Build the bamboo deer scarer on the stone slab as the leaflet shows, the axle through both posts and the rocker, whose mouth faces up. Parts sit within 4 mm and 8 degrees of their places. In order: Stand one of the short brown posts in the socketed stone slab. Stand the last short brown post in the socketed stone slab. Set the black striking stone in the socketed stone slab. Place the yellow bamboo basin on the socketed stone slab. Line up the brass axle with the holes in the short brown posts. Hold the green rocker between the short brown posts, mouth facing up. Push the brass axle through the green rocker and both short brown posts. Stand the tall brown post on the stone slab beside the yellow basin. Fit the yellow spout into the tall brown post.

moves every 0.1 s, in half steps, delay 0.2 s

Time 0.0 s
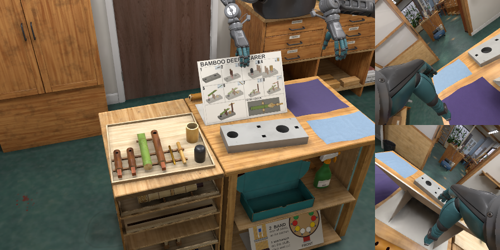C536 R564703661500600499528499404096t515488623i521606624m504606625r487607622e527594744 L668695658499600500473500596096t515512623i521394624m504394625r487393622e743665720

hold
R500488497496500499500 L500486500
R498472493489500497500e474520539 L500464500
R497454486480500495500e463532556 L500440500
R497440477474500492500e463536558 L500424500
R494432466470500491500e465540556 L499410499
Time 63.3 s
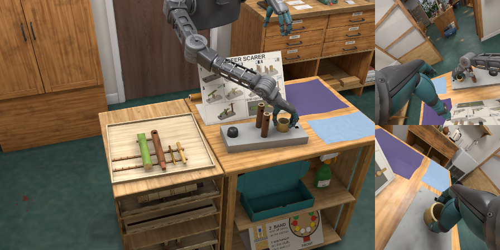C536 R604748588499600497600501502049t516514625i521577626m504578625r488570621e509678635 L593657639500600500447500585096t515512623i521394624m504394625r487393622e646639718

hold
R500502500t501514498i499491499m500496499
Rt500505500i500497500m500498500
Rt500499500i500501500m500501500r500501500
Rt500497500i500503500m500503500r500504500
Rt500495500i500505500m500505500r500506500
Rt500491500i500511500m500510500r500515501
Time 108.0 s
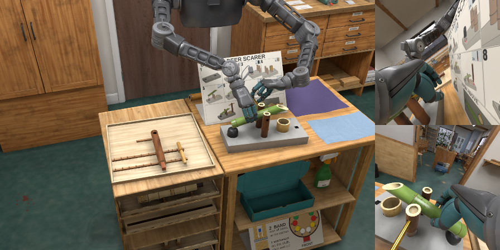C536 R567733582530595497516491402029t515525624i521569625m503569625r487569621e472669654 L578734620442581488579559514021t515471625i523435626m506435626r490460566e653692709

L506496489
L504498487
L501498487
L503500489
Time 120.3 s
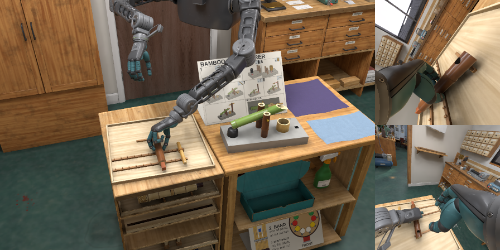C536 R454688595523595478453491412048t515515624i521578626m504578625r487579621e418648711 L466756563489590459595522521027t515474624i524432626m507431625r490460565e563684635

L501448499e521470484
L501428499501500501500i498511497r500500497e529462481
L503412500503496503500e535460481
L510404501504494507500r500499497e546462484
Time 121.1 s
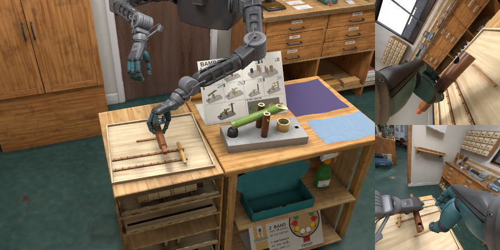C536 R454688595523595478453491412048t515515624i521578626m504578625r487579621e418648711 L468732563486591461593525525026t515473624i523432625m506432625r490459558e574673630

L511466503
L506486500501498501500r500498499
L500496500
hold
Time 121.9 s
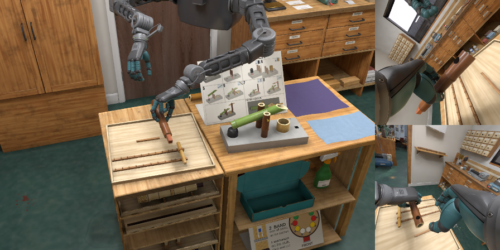C536 R454688595523595478453491412048t515515624i521578626m504578625r487579621e418648711 L472720564482592464590530531026t515473624i523432625m506432625r490456555e582669629

L521410504506492511500
L534404505509488514500e547466501
L547404506512486514500
L560408508513486515500
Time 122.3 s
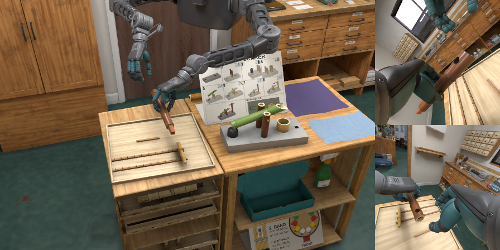C536 R454688595523595478453491412048t515515624i521578626m504578625r487579621e418648711 L475706564478592467587534536026t515473624i523432625m506432625r490456555e587665629

L568414510513486518500
L577424513514484520500
L582430513514482520500
L588438516514482520500
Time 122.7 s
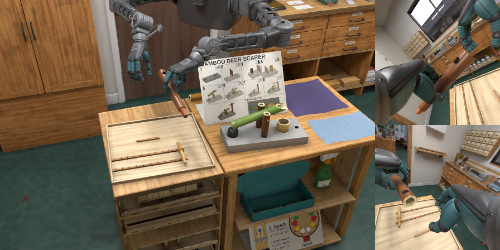C536 R454688595523595478453491412048t515515624i521578626m504578625r487579621e418648711 L486686566471591472579540547026t515473624i523432625m506432625r490456555e600659631

L592444517514484520500
L598452517514482520500
L599458516516482521500
L601464517514482522500
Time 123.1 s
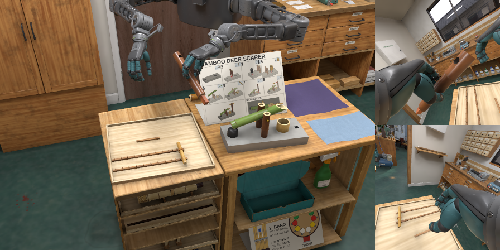C536 R454688595523595478453491412048t515515624i521578626m504578625r487579621e418648711 L504673570461589477565545561026t515473624i523432625m506432625r490456555e618656639

L605470518514482522500
L606476520516482521500
L606480520516482521500
L606488520516482521500
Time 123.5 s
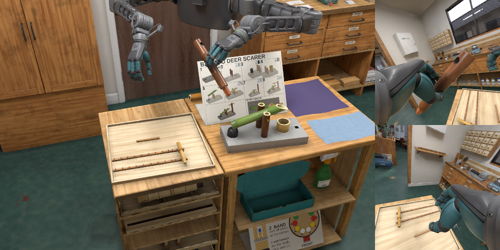C536 R454688595523595478453491412048t515515624i521578626m504578625r487579621e418648711 L525665573450584480549547574026t515473624i523432625m506432625r490456555e635654652

L608492518516482521500
L609498520516482521500e549490590
L609502520516482521500
L606508520514482522500
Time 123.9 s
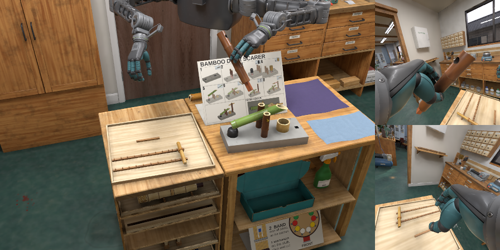C536 R454688595523595478453491412048t515515624i521578626m504578625r487579621e418648711 L548661578440577481531544584026t515473624i523432625m506432625r490456555e648649670

L606514520514482522500
L606520520516482521500t501478494
L605526521516482521500
L604534520516482521500
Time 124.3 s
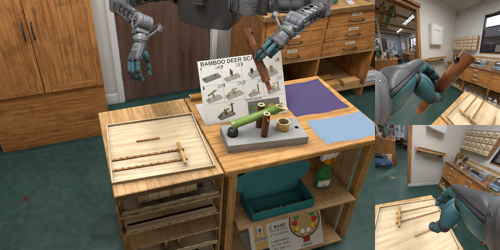C536 R454688595523595478453491412048t515515624i521578626m504578625r487579621e418648711 L570662582430569480512538592026t515473624i523432625m506432625r490456555e656649689

L601540520516482521500
L596548518516482521500
L592556517513482521500
L587564517513482521500
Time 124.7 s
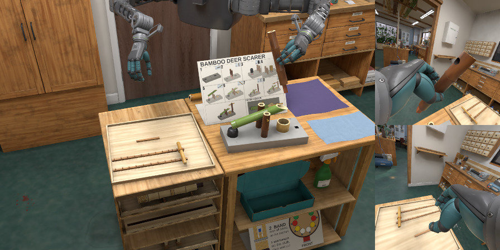C536 R454688595523595478453491412048t515515624i521578626m504578625r487579621e418648711 L592669586423560478494528596026t514473625i523432625m506432625r490456555e658654705

L579574516514482520500
L570584515514484517500
L558590512513486515500
L545596508512486517500
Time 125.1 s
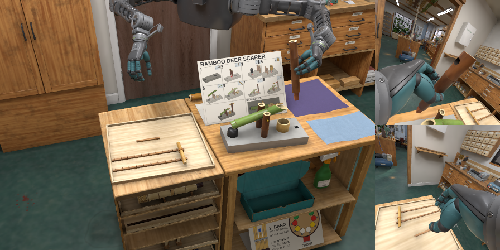C536 R454688595523595478453491412048t515515624i521578626m504578625r487579621e418648711 L610682590418550473478516596026t514473625i523432625m506432625r490456555e658663716

L533602507510488515500
L520598505507490510500
L509586503506494506500
L504566501503496503500
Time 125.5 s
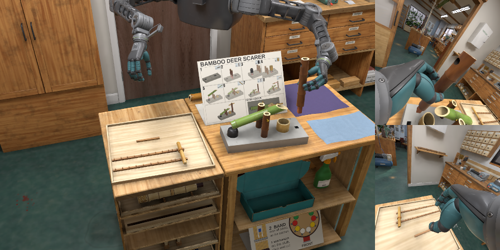C536 R454688595523595478453491412048t515515624i521578626m504578625r487579621e418648711 L620702591415542468467504594026t514473625i523432625m506432625r490456555e655674719

L503546500
L501524499t503478493
L500508500
hold
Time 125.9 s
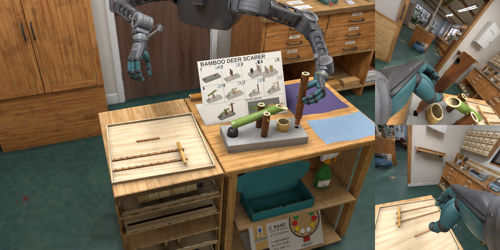C536 R454688595523595478453491412048t515515624i521578626m504578625r487579621e418648711 L622717592415540467464501593026t514473625i523432625m506432625r490456555e652682719

hold
hold
L501500499
L503504497503500500500
L503508497504500501500
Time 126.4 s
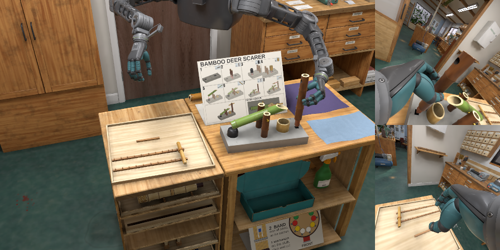C536 R454688595523595478453491412048t515515624i521578626m504578625r487579621e418648711 L622718592415540467464501593026t514473625i523432625m506432625r490456555e652683719

L503510497
L501510499
L500510500
L500510500
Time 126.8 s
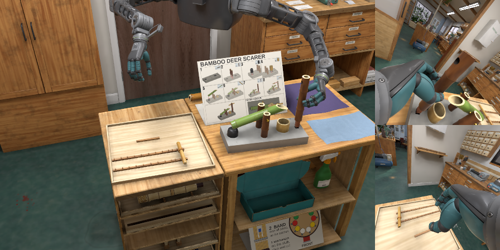C536 R454688595523595478453491412048t515515624i521578626m504578625r487579621e418648711 L622719591415540467464499593026t514473625i523432625m506432625r490456555e652682718

L500510500
L500512500
L500512500
L500510500
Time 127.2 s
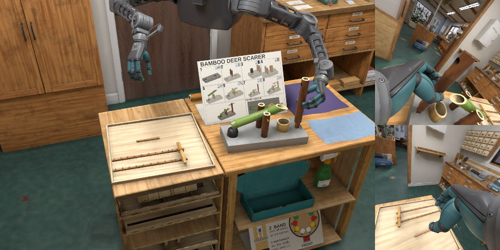C536 R454688595523595478453491412048t515515624i521578626m504578625r487579621e418648711 L622721591415540467464499593026t514473625i523432625m506432625r490456555e652684718

L500510500
L500510500
L500510500
L500510500
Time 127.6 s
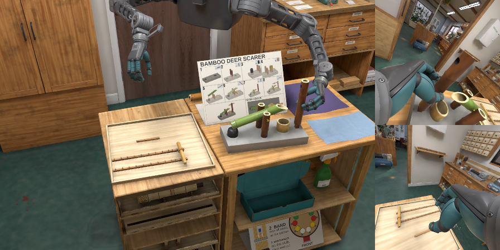C536 R454688595523595478453491412048t515515624i521578626m504578625r487579621e418648711 L622724591415540467464499593026t514473625i523432625m506432625r490456555e651686718

L501512501
L501512501
L501510499
L501510499
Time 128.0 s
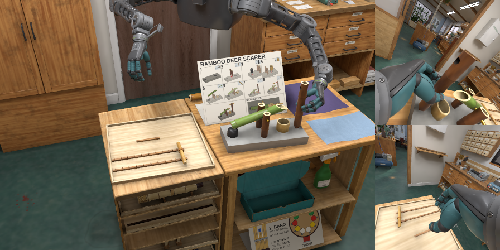C536 R454688595523595478453491412048t515515624i521578626m504578625r487579621e418648711 L622726591415540467464499593026t514473625i523432625m506432625r490456555e650687718

L500510500
L500510500
L500508500
hold
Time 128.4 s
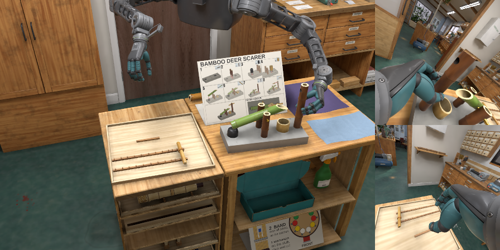C536 R454688595523595478453491412048t515515624i521578626m504578625r487579621e418648711 L622729591415540467464499593026t514473625i523432625m506432625r490456555e650689717

hold
hold
hold
hold
hold
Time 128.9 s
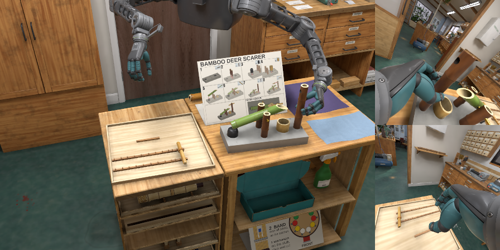C536 R454688595523595478453491412048t515515624i521578626m504578625r487579621e418648711 L622729591415540467464499593026t515473625i524432625m506432625r490456555e649689717

hold
hold
hold
hold
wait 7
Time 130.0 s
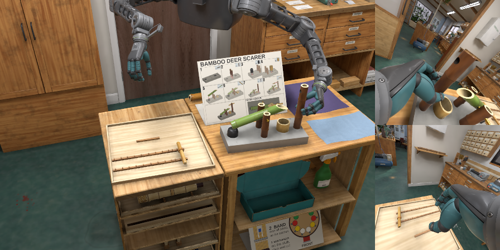C536 R454688595523595478453491412048t515515624i521578626m504578625r487579621e418648711 L622729591415540467464499593026t515473625i524432625m506432625r490456555e649689717

hold
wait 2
Li498512497m500510497
hold
hold
